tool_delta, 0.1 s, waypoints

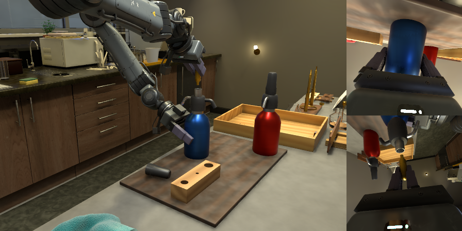R 79 133 923, 44 64 63, -82 0 57, 17. L 78 350 923, 73 47 -50, 57 0 82, 86. Base. Camera 432, 0 29 96, 100 0 0

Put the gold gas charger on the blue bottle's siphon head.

R506498508500500500483 L499500500500499500492 B500500500
